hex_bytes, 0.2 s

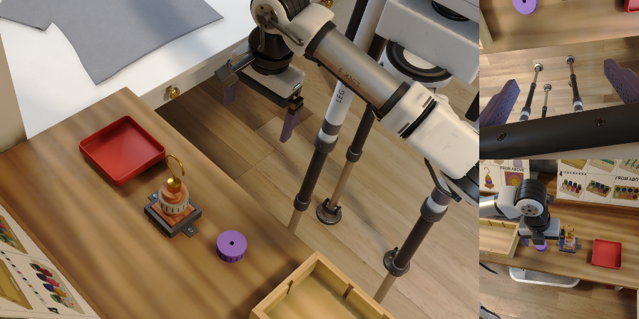R 112 700 669, 0 100 0, -78 0 62, 110. Base. Camera 1784, 9 77 63, 99 -12 0

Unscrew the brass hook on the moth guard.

85A83E80680A80B6D52E9800800800
